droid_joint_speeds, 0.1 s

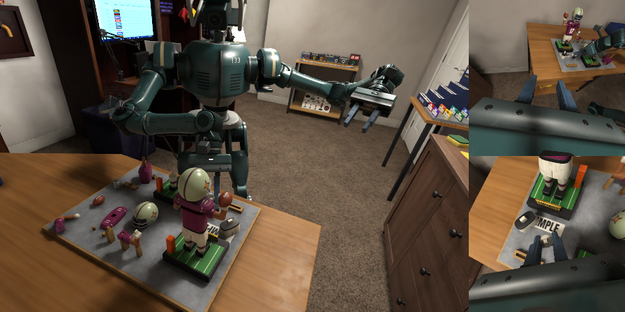R joints 65 19 -66 87 -145 85 58, 605 -64 874, 58 -1 -82, 0 -100 1, 21. L joints 52 68 -25 89 -69 73 -39, 534 347 1062, 51 -67 -54, -79 -61 -1, 40. Torso joints 327. Base. Camera 1091 -107 1306, -84 17 -51, 15 99 7

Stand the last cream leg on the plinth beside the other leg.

[-0.01, 0.43, 0.11, 0.45, 0.42, -0.20, -0.63, 1.00, 0.00, 0.00, 0.00, 0.00, 0.00, 0.00, 0.00, 0.64, 0.000, 0.000, 0.000, 0.00]
